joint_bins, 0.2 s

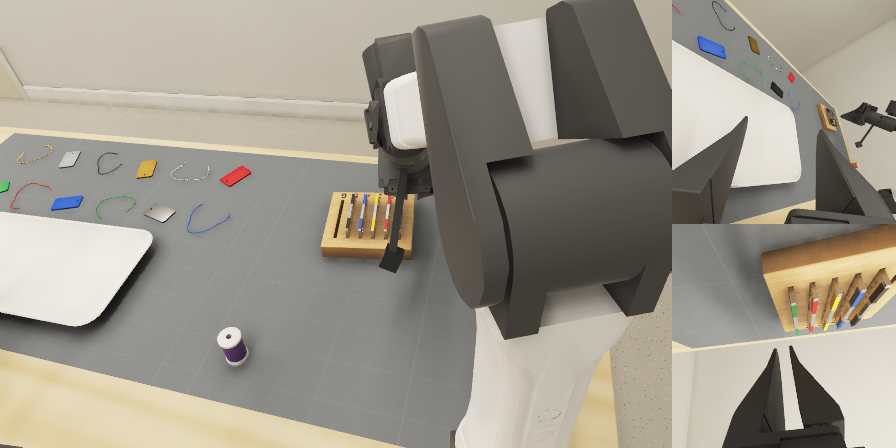R joints 17 4 120 14 102 11, 454 -206 72, 68 0 -73, -2 100 -2, 13. L joints -61 -2 145 61 19 107, 301 375 120, 76 -58 -30, -28 -71 65, 75. Camera -74 -237 527, 70 19 -69, 16 -98 -11

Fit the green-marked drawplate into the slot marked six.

132 132 128 123 131 131 44 128 128 128 128 128 128 255
